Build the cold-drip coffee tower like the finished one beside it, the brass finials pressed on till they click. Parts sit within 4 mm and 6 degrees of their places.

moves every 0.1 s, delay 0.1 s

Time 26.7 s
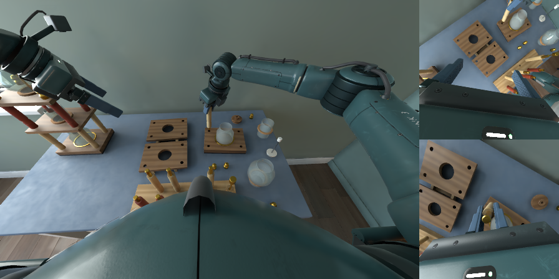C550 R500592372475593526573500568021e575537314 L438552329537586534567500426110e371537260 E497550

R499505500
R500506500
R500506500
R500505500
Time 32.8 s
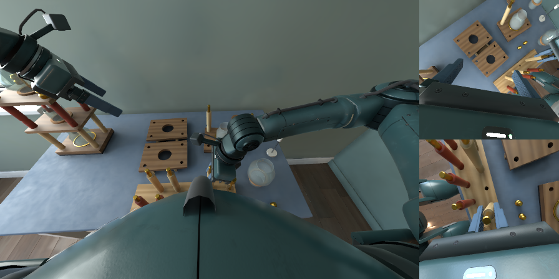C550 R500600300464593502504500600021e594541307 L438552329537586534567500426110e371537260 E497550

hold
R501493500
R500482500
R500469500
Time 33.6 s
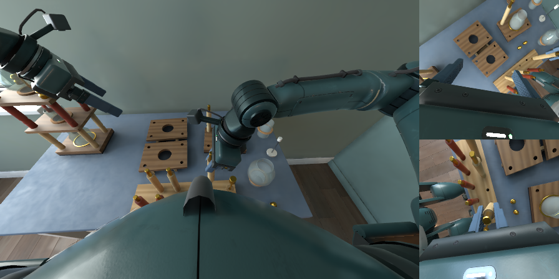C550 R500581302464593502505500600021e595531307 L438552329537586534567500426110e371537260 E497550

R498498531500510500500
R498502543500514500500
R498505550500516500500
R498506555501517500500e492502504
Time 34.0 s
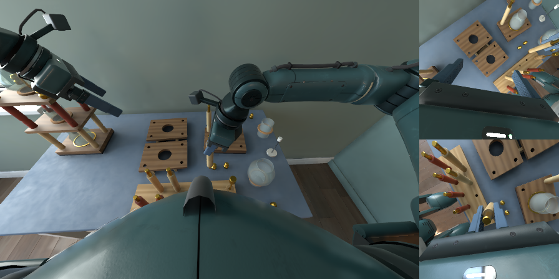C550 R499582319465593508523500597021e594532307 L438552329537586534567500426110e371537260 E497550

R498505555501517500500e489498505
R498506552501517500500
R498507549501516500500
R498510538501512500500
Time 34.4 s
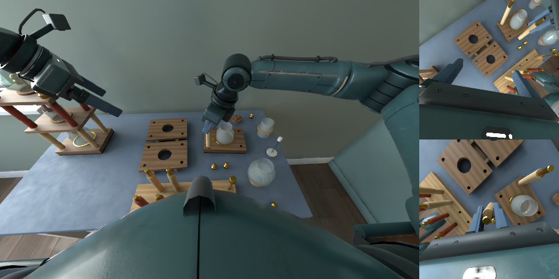C550 R499584339467593516544500590021e590532309 L438552329537586534567500426110e371537260 E497550

R499513525500507500500
R500514513500504500500
R500512505
R500509500
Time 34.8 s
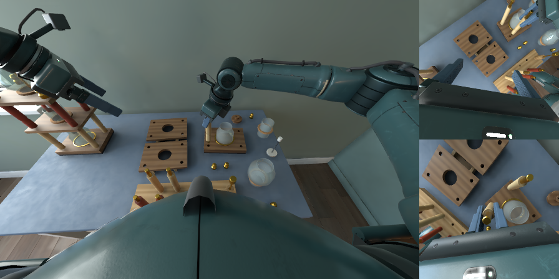C550 R499590349469593519553500585021e586535311 L438552329537586534567500426110e371537260 E497550

R500506499
R500503500
R500501500
hold
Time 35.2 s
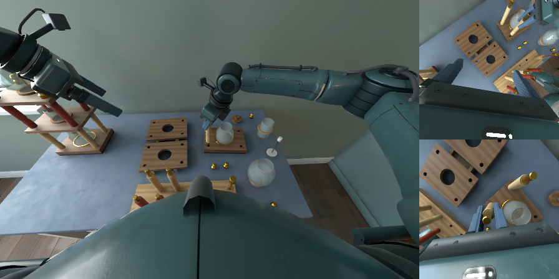C550 R499592349469593519553500585021e586536311 L438552329537586534567500426110e371537260 E497550

hold
R500501500
R500503500
R500505500
R500506500
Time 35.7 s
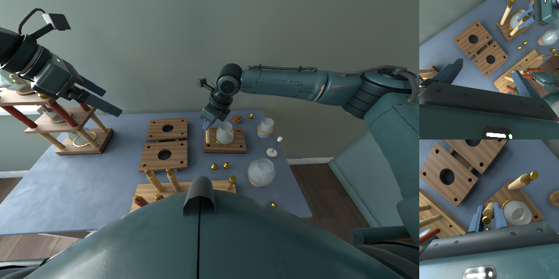C550 R499593349469593519553500585021e586537311 L438552329537586534567500426110e371537260 E497550

R500506500
R500505500
R500505500
R500505500
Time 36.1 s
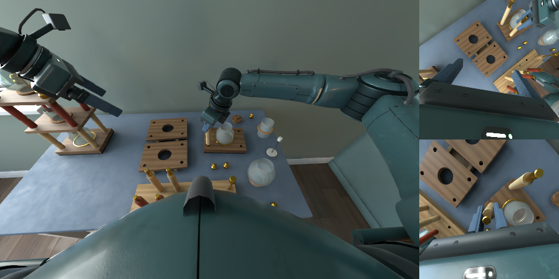C550 R499595349469593519553500585021e586538311 L438552329537586534567500426110e371537260 E497550

R500506500
R500506500
R500506500
R500505500e500499500
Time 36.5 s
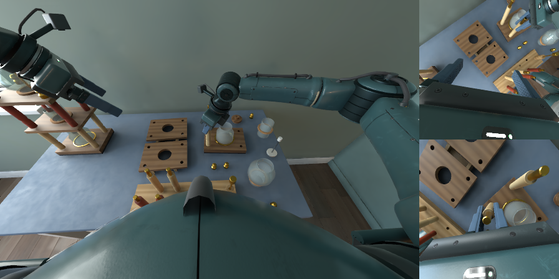C550 R499598349469593519553500585021e585540311 L438552329537586534567500426110e371537260 E497550

R500505500
R500504500
hold
R500500500
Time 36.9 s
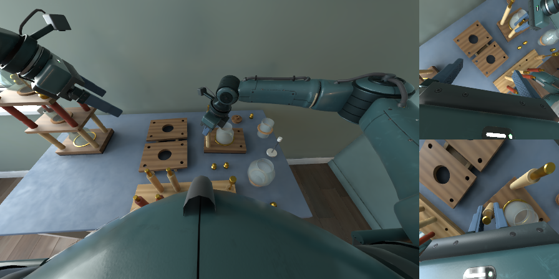C550 R499600349469593519553500585021e585540311 L438552329537586534567500426110e371537260 E497550

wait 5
R500499500500500500519
hold
R500498500
R501497500
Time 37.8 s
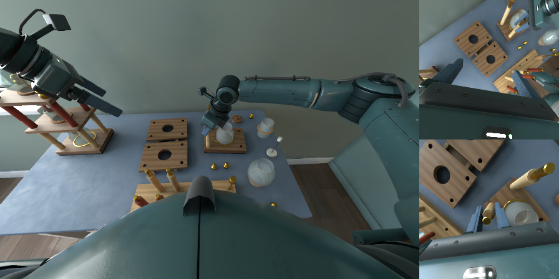C550 R499599349469593519553500585035e585540311 L438552329537586534567500426110e371537260 E497550

R500492500
R500486500
R500477500
R500469500
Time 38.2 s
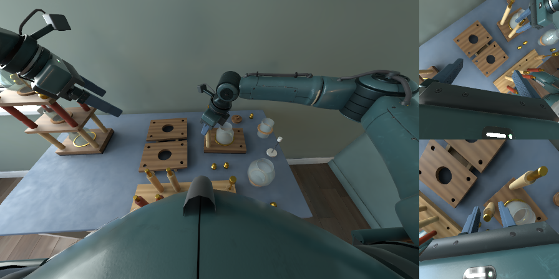C550 R499596349469593519553500585040e586538311 L438552329537586534567500426110e371537260 E497550

R500466500
R499468499
R497476495500499500500
R493485488e499490500
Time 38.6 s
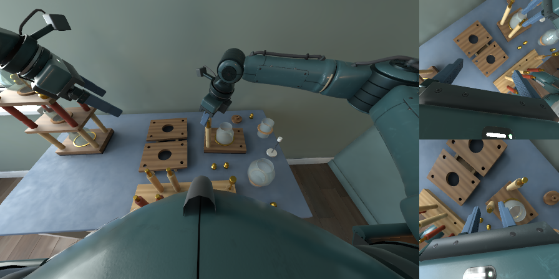C550 R499581349469593519553500585040e586531311 L438552329537586534567500426110e371537260 E497550

R488491478500498500500e496492501
R482494468500496500500e493493502
R478497460500494500500e489493503
R475497457500493500500e485494504
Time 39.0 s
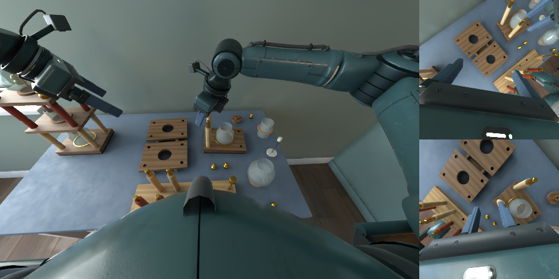C550 R492577337468593518549500587040e583527312 L438552329537586534567500426110e371537260 E497550

R474498455500493500500
R474498454500492500500
R474498455500492500500
R474499455499492500500
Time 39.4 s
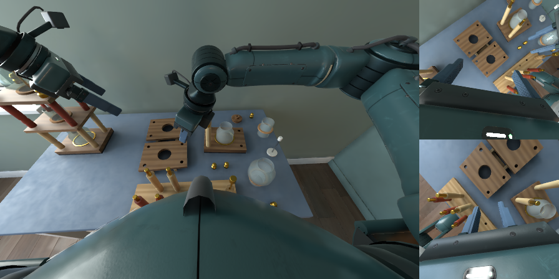C550 R480575318466593514539500592040e573525314 L438551329537586534567500426110e371537261 E497550

R478501460499493500500
R482504466500494500500
R487507476
R492510486
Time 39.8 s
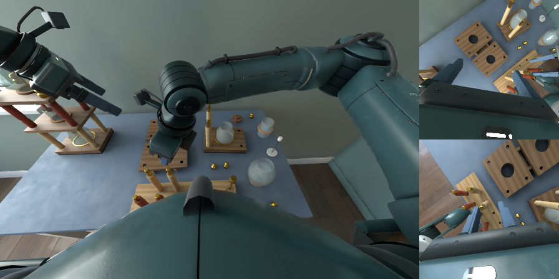C550 R471576301465593511529500596040e562525315 L438551329537586534567500426110e371537261 E497550

R497510494499499500500e496503501
R500507498e499500500
R500504500
hold
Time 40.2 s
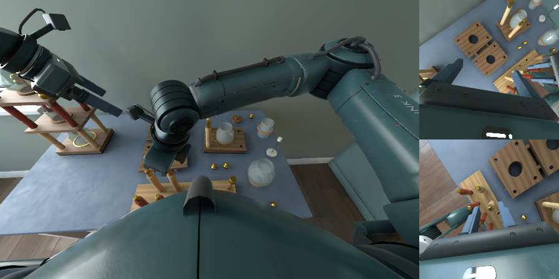C550 R470580298465593510529501596040e561526315 L438552329537586534567500426110e371537260 E497550

hold
hold
R500517500
R500535500
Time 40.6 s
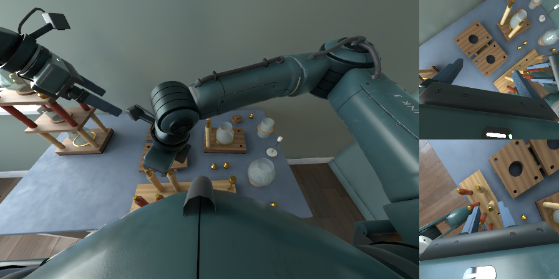C550 R469583299465593510529501596040e561528316 L438552329537586534567500426110e371537261 E497550

R500542500
R500539500500500501500
R500526500
R501511500
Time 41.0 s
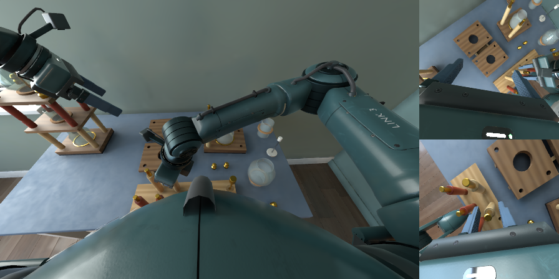C550 R469598299465593509529501596040e560536316 L438552329537586534567500426110e371537260 E497550

R501503500
R500501500
hold
hold
R500500500500500500477
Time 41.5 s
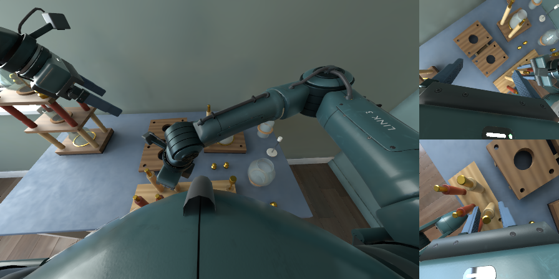C550 R469600299465593510529501596040e560538316 L438552329537586534567500426110e371537260 E497550

hold
hold
hold
hold
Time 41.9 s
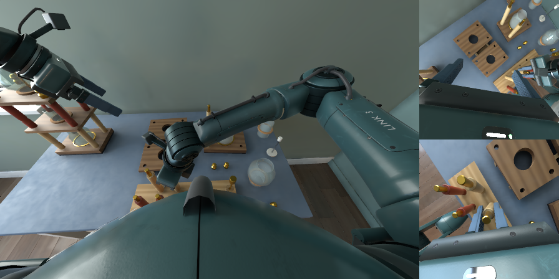C550 R469600299465593510529501596021e560538316 L438552329537586534567500426110e371537260 E497550

hold
R500497500
R500488500
R500475500
R500462500e502475500
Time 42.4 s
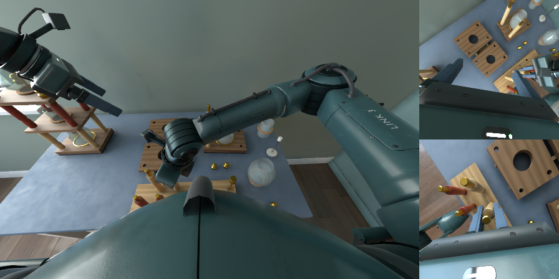C550 R469594299465593510529501596021e561535316 L438552329537586534567500426110e371537260 E497550

R501455501
R504463505
R510475510500501500500
R518480520500502500500
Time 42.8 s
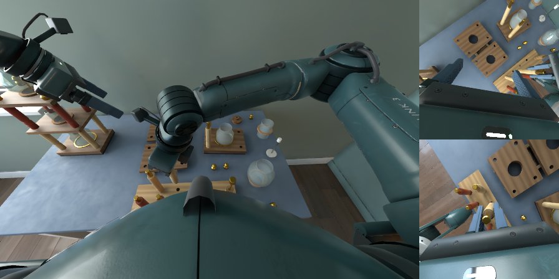C550 R472580301465593510529501596021e564527315 L438553329537586534567500426110e371537260 E497550

R526480528500503500500
R532482533500504500500
R535483535500505500500
R536486536500505500500
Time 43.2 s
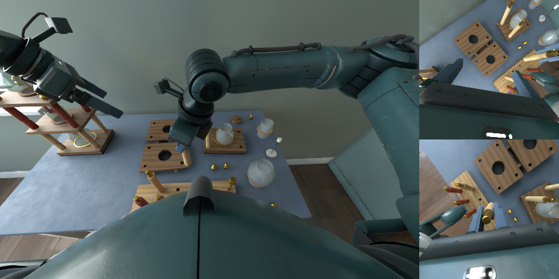C550 R485572314465593512535501594021e580525312 L438553329537586534567500426110e371537260 E497550

R536488536500505499500
R536491537500505499500
R536492538501505500500
R536495538501505500500
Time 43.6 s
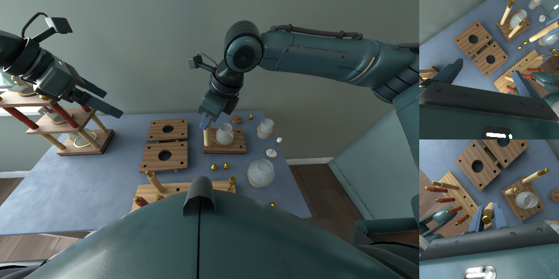C550 R500568329466593514541501591021e590525308 L438553329537586534567500426110e371537260 E497550

R536498538500504500500
R535500539500504500500e516501490
R535503540500504500500
R534506540501504500500
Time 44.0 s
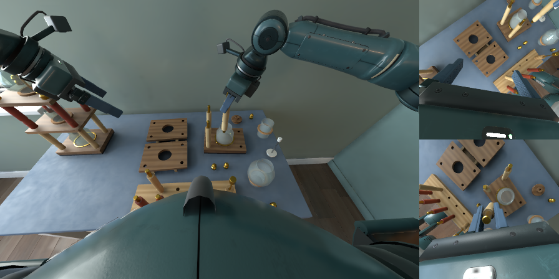C550 R516566346467593517547500588021e600526303 L438552329537586534567500426110e371537260 E497550

R533511539501504500500
R531517538501504499500
R528523535500503499500
R522530530500502500500
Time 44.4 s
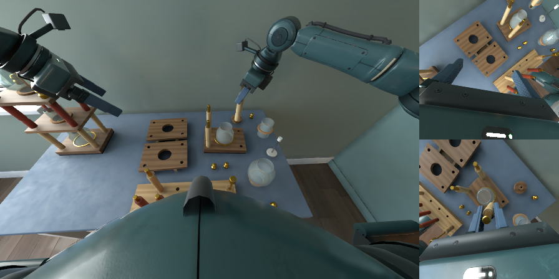C550 R532573364469593519552500586021e603531302 L438552329537586534567500426110e371537260 E497550

R517534523
R510533514e498511502
R505529507
R501520503
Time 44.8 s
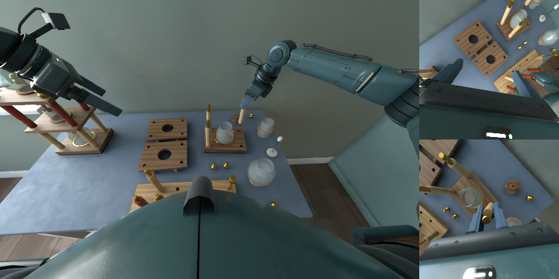C550 R537586371469593520553500585021e602535302 L438551329537586534567500426110e371537260 E497550

R500512500
R500507499
R500504500
hold
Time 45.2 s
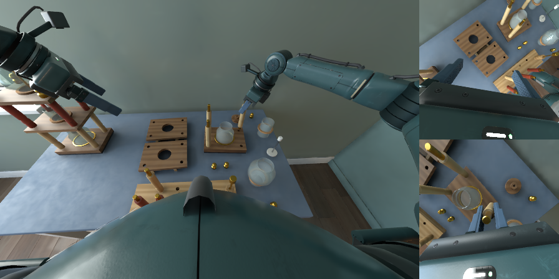C550 R537591372469593520553499585021e602538302 L438551329537586534567500426110e371537261 E497550

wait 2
R500501500
R500503500
R500505500
R500506500
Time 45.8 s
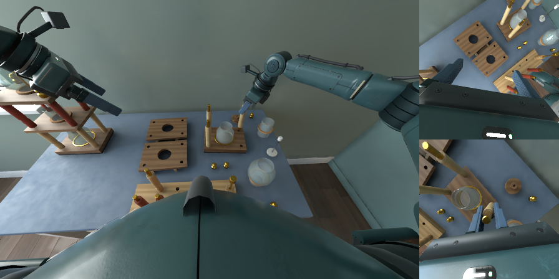C550 R537592372469593520553499585021e602538302 L438551329537586534567500426110e371537261 E497550

R500506500
R500505500
R500505500
R500506499
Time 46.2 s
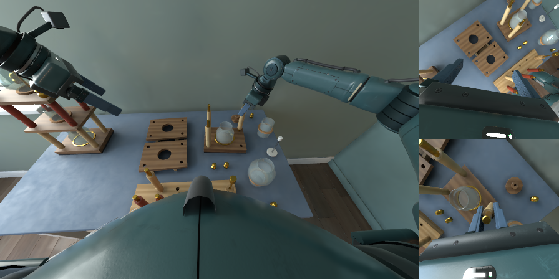C550 R537595372469593520553499585021e602540302 L438551329537586534567500426110e371537261 E497550

R500506500
R500506500
R500505500
R500505500
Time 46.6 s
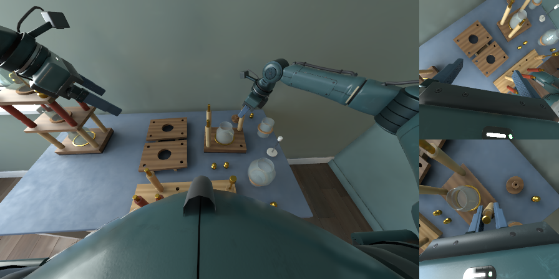C550 R537597372469593520553499585021e602541302 L438551329537586534567500426110e371537261 E497550

R500505500
R500505500
hold
hold
